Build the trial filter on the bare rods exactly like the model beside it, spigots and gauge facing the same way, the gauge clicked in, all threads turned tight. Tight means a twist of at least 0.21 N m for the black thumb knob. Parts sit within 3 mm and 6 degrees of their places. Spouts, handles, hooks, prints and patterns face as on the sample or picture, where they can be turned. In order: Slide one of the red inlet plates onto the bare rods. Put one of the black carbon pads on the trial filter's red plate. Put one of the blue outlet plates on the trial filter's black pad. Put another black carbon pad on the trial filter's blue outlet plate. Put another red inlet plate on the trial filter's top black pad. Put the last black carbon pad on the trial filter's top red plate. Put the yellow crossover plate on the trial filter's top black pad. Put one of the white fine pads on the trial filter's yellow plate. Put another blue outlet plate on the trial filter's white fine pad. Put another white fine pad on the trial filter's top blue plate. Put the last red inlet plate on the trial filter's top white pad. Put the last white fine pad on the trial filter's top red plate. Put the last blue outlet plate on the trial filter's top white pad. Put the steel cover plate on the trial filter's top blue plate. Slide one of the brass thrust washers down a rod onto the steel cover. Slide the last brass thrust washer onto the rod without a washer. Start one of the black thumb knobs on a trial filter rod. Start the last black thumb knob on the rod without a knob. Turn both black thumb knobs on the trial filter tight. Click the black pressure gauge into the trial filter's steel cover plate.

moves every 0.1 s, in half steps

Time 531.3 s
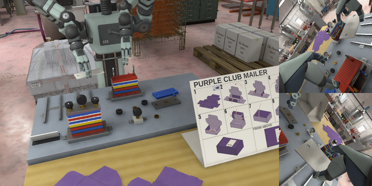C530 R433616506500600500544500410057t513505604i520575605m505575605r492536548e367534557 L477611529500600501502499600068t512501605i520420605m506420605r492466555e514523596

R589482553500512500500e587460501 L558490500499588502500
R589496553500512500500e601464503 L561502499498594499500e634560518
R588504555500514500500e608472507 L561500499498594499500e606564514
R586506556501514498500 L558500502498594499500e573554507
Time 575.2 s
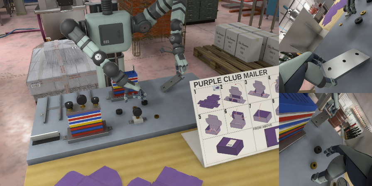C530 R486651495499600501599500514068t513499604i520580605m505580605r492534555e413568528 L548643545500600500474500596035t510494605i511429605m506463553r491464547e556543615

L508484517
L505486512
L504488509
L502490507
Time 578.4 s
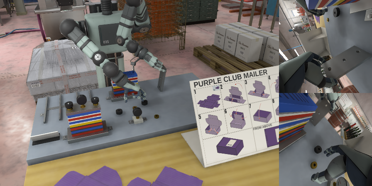C530 R486651494500600501599500514068t513499604i520580605m505580605r492534555e413568528 L524632542579558518477502597036t510494605i512429605m506463553r491464547e490543570

hold
hold
hold
L506498502504502501500
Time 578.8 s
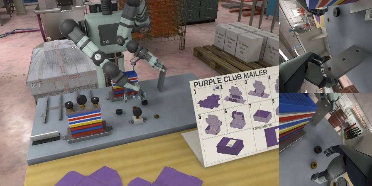C530 R486651495500600501599500514068t513499604i520580605m505580605r492534555e413568528 L524632542579558518477502597036t511494605i512429605m506463553r491464547e490543570

L514498502508504502500e512490508
L522496502503500503500e508490509
L524494503499496502500e504494507
L520494504500494500500
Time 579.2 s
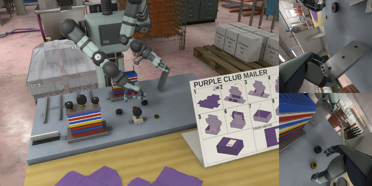C530 R486651495500600501599500514068t513499604i520580605m505580605r492534555e413568528 L529632543578559520476498597036t515494605i512429605m506463553r491464547e492541571

L513496504
L508496502496498505500
L501496502495498511500
L498494501492500521500
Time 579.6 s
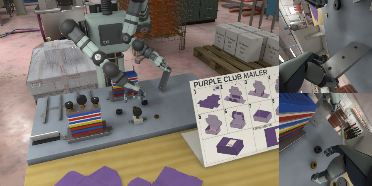C530 R486651494500600501599500514068t513499604i520580605m505580605r492534555e413568528 L530632543574564521475498597036t514494605i512429605m505463553r491464547e496539572

L496492501492500529500
L493492502490500533500
L489492501490500533500t501461490
L484492497490500533500
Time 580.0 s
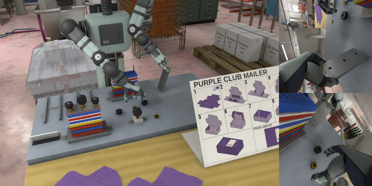C530 R486651495500600501599500514068t513499604i520580605m505580605r492534555e413568528 L528632542556581516475498597036t514494605i512429605m506463553r491464547e509533580

L482492497489500532500e580496532
L484492499489500532500e584502535
L488492499490500533500t501462490
L486492498491500531500
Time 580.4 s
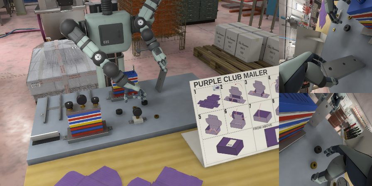C530 R486651495499600501599500514068t513499604i520580605m505580605r492534555e413568528 L525632541535593510475499597036t513494605i512429605m505463553r491464547e526532588

L482492497491500531500
L480494496490500533500
L480496496489500532500
L478498498490500533500
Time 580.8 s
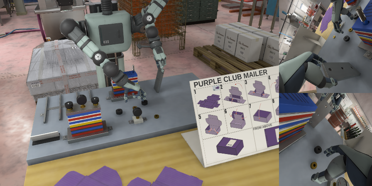C530 R486651495500600501599500514068t513499604i520580605m505580605r492534555e413568528 L520631540512599503475500597036t510494604i511429605m506463553r491464547e540534597

L476502497490500533500
L476506495490500533500
L480508496490500533500
L484508499490500533500
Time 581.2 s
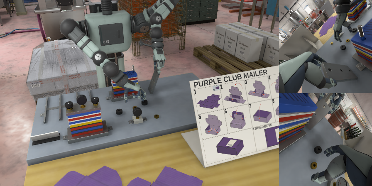C530 R486651495500600501599500514068t513499604i520580605m505580605r492534555e413568528 L515633539487599496474500597035t508494604i511429605m506463553r491464547e552542604

L487506500491502531500
L492504500494502519500t507462491
L496498501
hold
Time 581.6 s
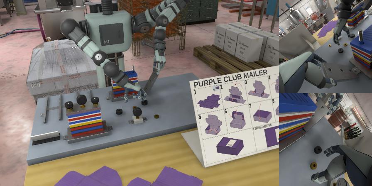C530 R486651495499600501599501514068t513499604i520580605m505580605r492534555e413568528 L514634538475597494475500597036t509494604i511429605m506463553r491464547e559549609

hold
hold
hold
L505492504502498492500t507462491
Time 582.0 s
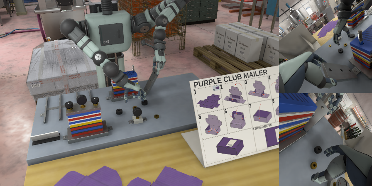C530 R486651495499600501599500514068t513499604i520580605m505580605r492534555e413568528 L514634538476597494475500597036t510494604i511429605m505463553r491464547e559549609

L509490505505498483500e476478481
L513484506505498474500
L516482509509498469500
L519482508510498465500
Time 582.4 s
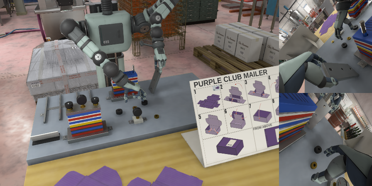C530 R486651495499600501599500514068t513499604i520580605m505580605r492534555e413568528 L518632540497600499474500596036t513494604i511429605m505463553r491464547e552541604

L521484508510498465500
L521488508510498465500
L519490508510498465500
L519494508510498465500t501461490
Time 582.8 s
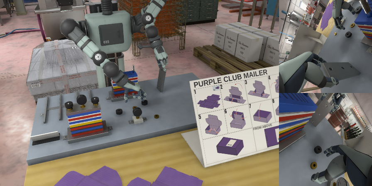C530 R486651495499600501599500514068t513499604i520580605m505580605r492534555e413568528 L524631541523597507472499596036t514495605i511430605m505463553r491464547e537533596

L519494508510498465500
L519494508510498467500
L518496509511498470500
L514496508509498476500
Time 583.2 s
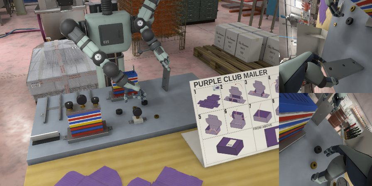C530 R486651495499600501599500514068t513499604i520580605m505580605r492534555e413568528 L530631543545588515471498596036t514494604i512429605m506463553r491464547e524531587

L509496505506498481500
L503494503
L499494504501500496500
Lt500461490
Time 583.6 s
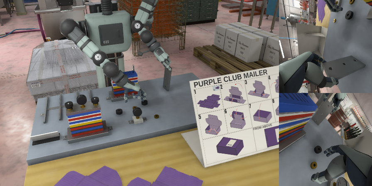C530 R486651495499600501599500514068t513499604i520580605m505580605r492534555e413568528 L531631543551584517470499596036t514494604i512429605m505463553r491464547e518532584

hold
hold
L496496501t499464492i505535491
Lt498469494i504531493
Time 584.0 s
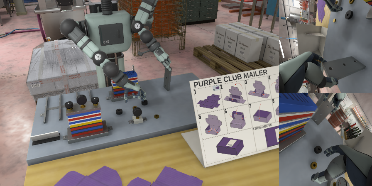C530 R486651495499600501599500514068t513499604i520580605m505580605r492534555e413568528 L531631543551584517470499596036t513494604i515429606m506463553r491464547e518532584

L493498502t498472495i502528494
L491500502501500498500t499474496i499525495
L488500499501500496500t501476497i501524496
L484498497504500495500t501477497i501523496
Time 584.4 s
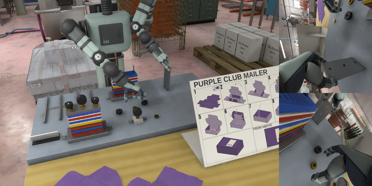C530 R486651495500600501599500514068t513499604i520580605m505580605r492534555e413568528 L529631543553583517470499595036t511495604i513429606m506463553r491464547e516532582

L482498497504500493500t502478498i502522497
L483500495503500490500t501478498i501521497
L481498494503500488500
L480498496505500489500t500479498i501520497
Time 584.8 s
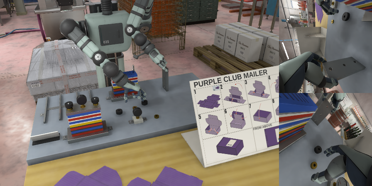C530 R486651495499600501599500514068t513499604i520580605m505580605r492534555e413568528 L526631541559578520470499595037t512495604i513429605m505463553r491464547e508534578

L478498496505500491500t500479498
L478502496502500492500
L478502496502500494500i502519497
L476502495
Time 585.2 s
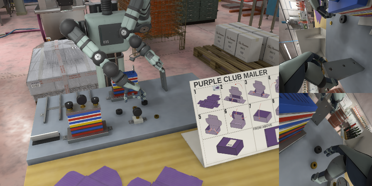C530 R486651495500600501599500514068t513499604i520580605m505580605r492534555e413568528 L521632540564574521470499595037t512496604i513430605m506463553r491464547e500536575

L475504493499500502500
L475506493498500506500
L476506495497502512500
L480504496495502517500
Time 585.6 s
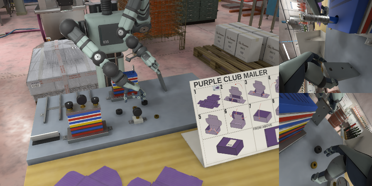C530 R486651495500600501599500514068t513499604i520580605m505580605r492534555e413568528 L516633538559578519471499596037t512496604i513430605m506463553r491464547e498536575

L487504496495500517500
L490504499496500513500
L494502500498500508500
hold
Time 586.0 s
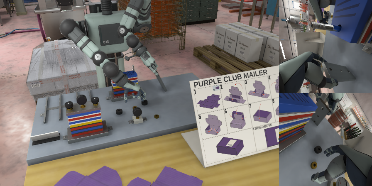C530 R486651495500600501599500514068t513499604i520580605m505580605r492534555e413568528 L513634537553583517471499596037t512496604i513430605m506463553r491464547e501535576

hold
hold
L499498502496500513500t502470495i502527495
L498496501492500527500t503466494i503530493
L498496499490500533500t503464493i503532492
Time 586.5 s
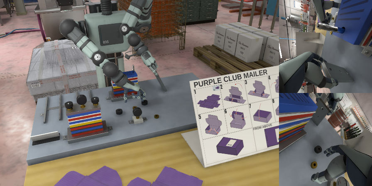C530 R486651494500600501599500514068t513499604i520580605m505580605r492534555e413568528 L513634537544589515471499596036t512495604i513430605m506463553r491464547e508534578

L496498499488500534500
L492502500487500536500
L488506499490500535500
L484510497490502535500
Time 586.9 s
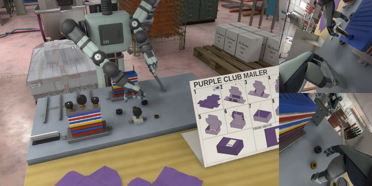C530 R486651495500600501599500514068t513499604i520580605m505580605r492534555e413568528 L510635536520598507470499596036t512495605i514430605m506463553r491464547e523534584

L482514497487502536500
L482516497487500536500
L480520496490500535500
L478524496490500533500
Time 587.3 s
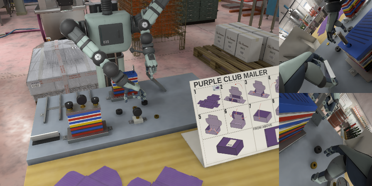C530 R486651495500600501599500514068t513499604i520580605m505580605r492534555e413568528 L505639535493600499471499596036t512495605i514430605m506463553r491464547e538540587

L476526495490500528500
L478528498492502521500
L478528498496502513500
L480528496498500508500
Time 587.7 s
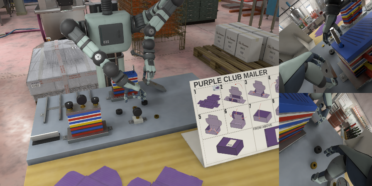C530 R486651495499600501599500514068t513499604i520580605m505580605r492534555e413568528 L500646534477597494472500596036t511495605i514430605m505463553r491464547e545549585

L480526496
L484524497
L486524498t505465493
L489520501
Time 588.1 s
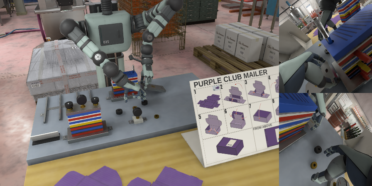C530 R486651495500600501599500514068t513499604i520580605m505580605r492534555e413568528 L496652533476597493471500596036t511495605i514430605m506463553r491464547e543553579

L493516502
L496510501500502500500e506520493
L496508501
L498504501499500502500
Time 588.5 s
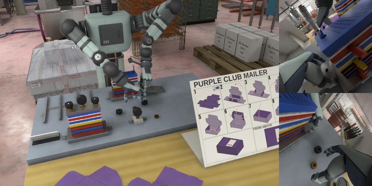C530 R486651495499600501599500514068t513499604i520580605m505580605r492534555e413568528 L495656532476597493472500596036t512495605i514430605m506463553r491464547e543557576

L498500501
L499498502
hold
hold
Lt505465492
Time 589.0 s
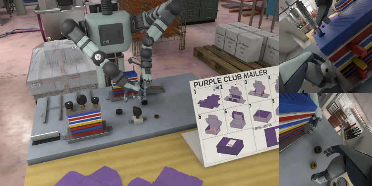C530 R486651495500600501599500514068t513499604i520580605m505580605r492534555e413568528 L495656532475597493472500596036t512495605i514430605m506463553r491464547e543558576

hold
L499496504
hold
hold
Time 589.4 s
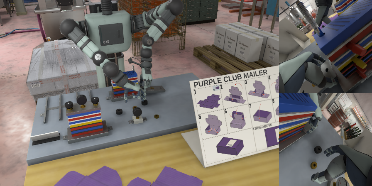C530 R486651495500600501599500514068t513499604i520580605m505580605r492534555e413568528 L495656533475597493472500596036t513495604i514429605m506463553r491464547e543557576

hold
L499500502t502482499i500517498
Lt499500500i500500501
Lt500501500i501500500
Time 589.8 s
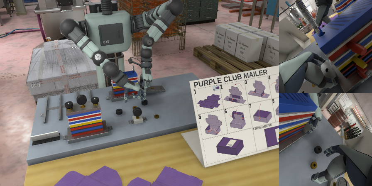C530 R486651495500600501599500514068t513499604i520580605m505580605r492534555e413568528 L495656533475597493472500596039t513496605i513428606m506463553r491464547e543558576

Li501500500
Lt501500500i501500500
Lt500501500i500499500
Lt500504500i500495500
Lt500506500i500492500m500501504r500501504
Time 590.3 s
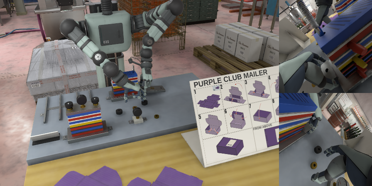C530 R486651495500600501599500514068t513499604i520580605m505580605r492534555e413568528 L495656533475597493472500596044t513500604i514424605m506463553r491464547e544558577

Lt500507500i499490500m500500505r501502505
Lt500506500i499492500m500499506r501502506
Lt500503500m500500505r500501505
Lm500501504
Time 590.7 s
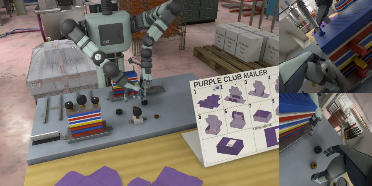C530 R486651495500600501599500514068t513499604i520580605m505580605r492534555e413568528 L495656533475597493472500596055t513507604i513416605m506463560r492466554e544558577

Lm500501503r500500502
Li500499500
hold
L498498501
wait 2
L501490502
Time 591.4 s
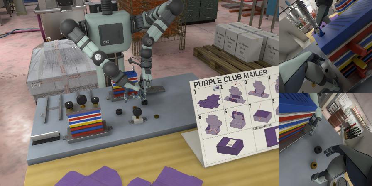C530 R486651495500600501599500514068t513499604i520580605m505580605r492534555e413568528 L495656533475597493472500596054t513506604i513415605m505464562r492466555e544558576

L505478504
L515472506501500498500
L530476513502502494500
L543484517503504490500
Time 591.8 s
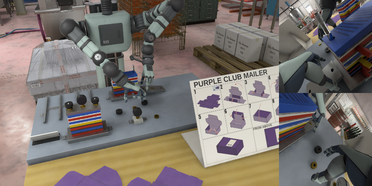C530 R486651495500600501599500514068t513499604i520580605m505580605r492534555e413568528 L499652534477597494473500596054t513506604i513415605m505464562r492466555e546554582

L549492517503504488500
L544498515503504488500
L530500511502504492500
L517498507501502496500
